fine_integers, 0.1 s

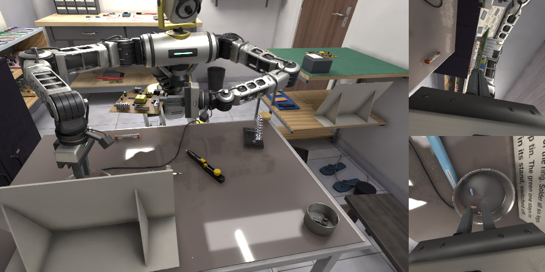R 485 -385 793, -2 -9 -100, 96 -29 0, 20. L 314 -128 899, -26 -97 0, -1 0 100, 1. Base. Camera 1014 -243 1242, -77 29 -57, 34 94 3
48483,-38537,79318,24742,18413,-1114,2045,31356,-12829,89896,15625,-2086,-1992,94,0,0,0

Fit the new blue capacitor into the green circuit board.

48546,-37073,78418,24824,18308,-1116,1745,31349,-12824,89947,15581,-2084,-1991,0,0,2,0
